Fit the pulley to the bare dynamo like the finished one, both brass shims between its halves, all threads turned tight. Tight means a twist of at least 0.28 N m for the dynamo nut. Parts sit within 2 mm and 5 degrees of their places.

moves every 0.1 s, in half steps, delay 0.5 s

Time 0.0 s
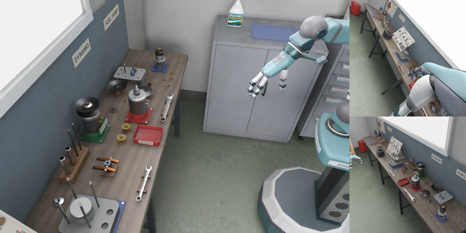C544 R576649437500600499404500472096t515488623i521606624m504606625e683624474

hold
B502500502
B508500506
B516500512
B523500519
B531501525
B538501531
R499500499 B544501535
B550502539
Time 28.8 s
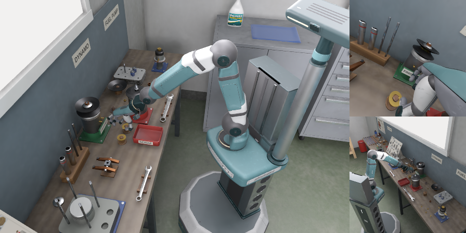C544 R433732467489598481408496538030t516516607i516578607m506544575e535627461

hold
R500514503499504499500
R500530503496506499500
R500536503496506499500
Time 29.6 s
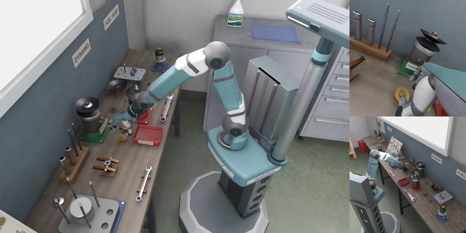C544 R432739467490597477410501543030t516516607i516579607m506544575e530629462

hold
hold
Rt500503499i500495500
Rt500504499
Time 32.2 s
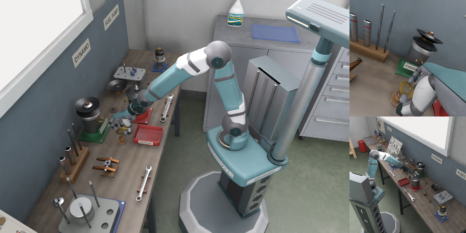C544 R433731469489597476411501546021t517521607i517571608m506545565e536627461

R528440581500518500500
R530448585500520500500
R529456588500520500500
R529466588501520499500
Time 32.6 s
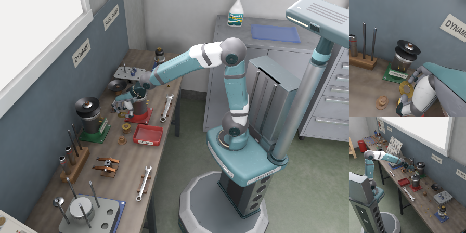C544 R437713480487597477416501554022t517521607i517571608m506545564e548625461

R527478580501518499500
R523488567500514500500
R519502548500510500500
R512512533500506500500
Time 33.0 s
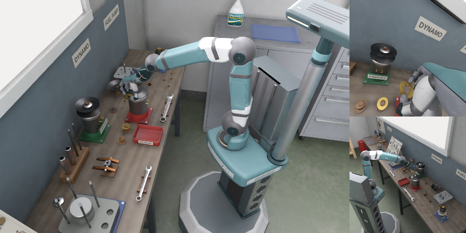C544 R443701498483596479425501566022t517521607i517571608m506545564e554624461

R505510517
hold
R503500503501500501500
hold
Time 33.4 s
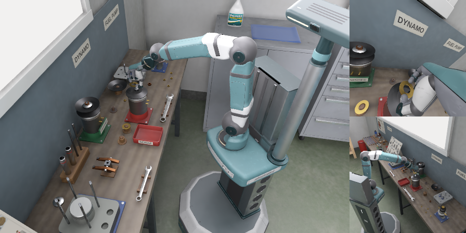C544 R448698511481597482433501574022t517521607i517571608m506545564e554624462

R500500500500500500500
hold
R500506500504492496500
R500510500509486492500
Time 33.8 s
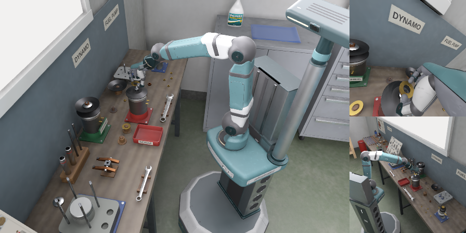C544 R448700513481597482434501575022t517521607i517571608m506545564e554624462

R499512499510482490500
R499514499511482492500
R500520500
R500524500501498499500
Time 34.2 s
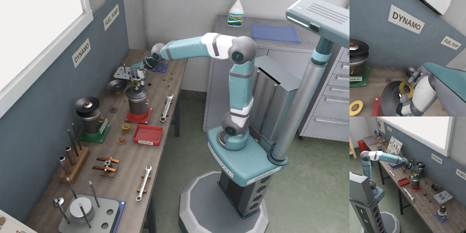C544 R449700514483597483432501574022t517521607i517571608m506545564e554624462

R500520500
R500514500
R500510500
R500510500
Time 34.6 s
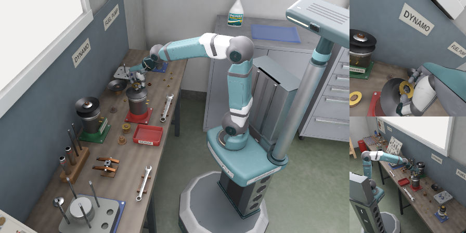C544 R449704514489599488424500565022t517521607i517571608m506545564e552624463

R500514500
R500516500
hold
hold
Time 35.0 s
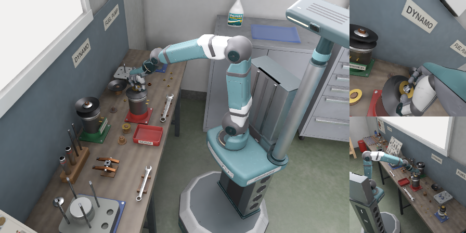C544 R449707514490599488424500565022t517521606i517571608m506545564e551624464

R499500501
hold
Rt500504499i501495499m500500499
Rt500501500i500498500m500500499
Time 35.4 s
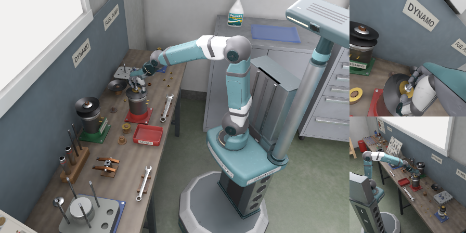C544 R449709514490599488424500565022t517521607i517571608m506545564e550624464

Rt500499500i500501500m500500501
Rt499497500i500504500m500500501
Rt498495500i499506499
Rt498494501i499507500m500499504
Rt499495501i499504500m500498507
Rt500496501m500499508
Rm500500506
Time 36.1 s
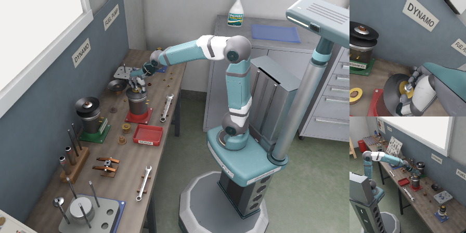C544 R449709514490599488424500565022t517521607i517572608m506545563e550624464

Rt500497501
Rm500500502
hold
Rt500499500
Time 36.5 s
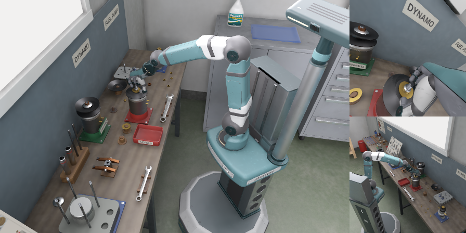C544 R449709514490599488424500566030t515515607i516578608m506543569e550624464

R501500499
R501488499500498500500
R500476497503496500500t500500501
R495476489507490502500t500502499
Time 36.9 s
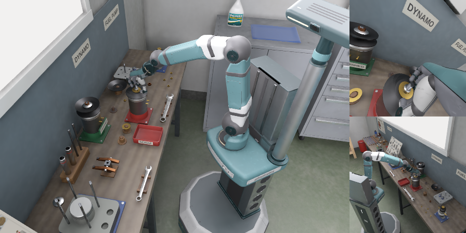C544 R449709514490599488424500566032t515514608i516578608m506544574e550624464

R489484477511482503500
R485496467517478506500
R482506459520474509500
R480514453521474510500
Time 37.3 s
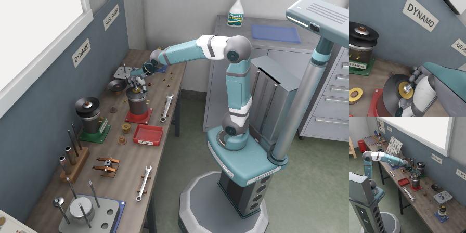C544 R449707514490599488424500565033t516513608i516578608m506544574e551624463

R480522450520474512500
R478532449520472509500
R477542447521470505500
R476552449517470497500
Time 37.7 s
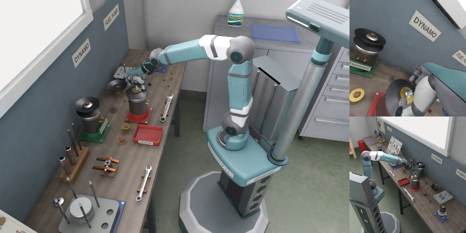C544 R446705509488599497416491553031t516515607i516578608m506544574e553624461

R478556451514472489500
R481554460513472482500
R484552469513474479500
R485550476512476478500
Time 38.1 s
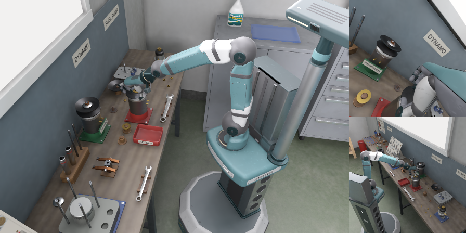C544 R442710499480598509408478532031t516515607i516578608m506544574e552624461

R489546483510478479500
R493540487510480482500
R496532490509482486500
R497526494509486492500
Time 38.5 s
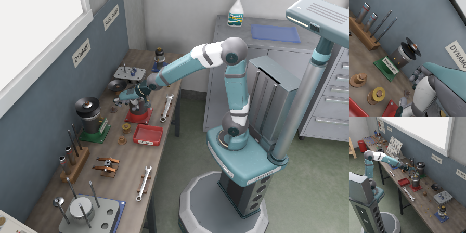C544 R437722490487598517401485509031t516515607i516578608m506544574e542626463

R500520497506490494500
R501510499503494497500
hold
R500500500
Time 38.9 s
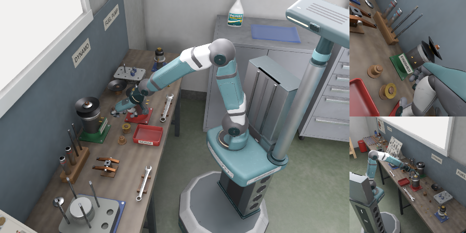C544 R436732487498597524400500492031t516515607i516578608m506544574e534628464

hold
R500502500
R500514500
R499528499
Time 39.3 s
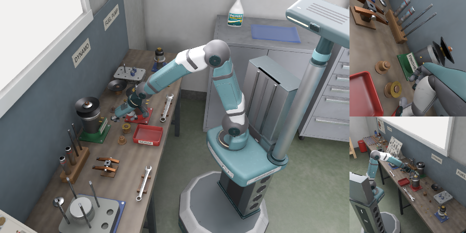C544 R436735487500596528401505485031t516515607i516578608m506544574e532629465

R499534499
R500534500
R500528500
R500520500
R501510499
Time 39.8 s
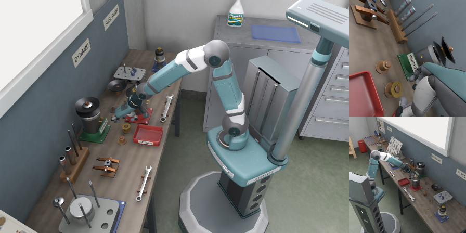C544 R436737487500596528401504485031t516515607i516578608m506544574e530630465

hold
R500500500
Rt501504499i501495500
Rt501505499
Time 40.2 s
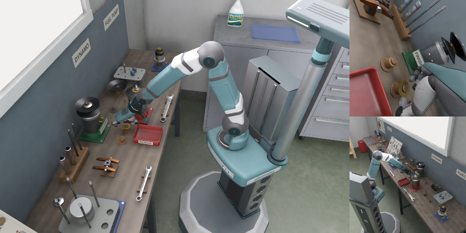C544 R436744487500596528401504485031t516515607i516578608m506544574e526631466

Ri501495500
Rt500504500i500495500
Rt500503500i500495500
Rt500499500i500499499
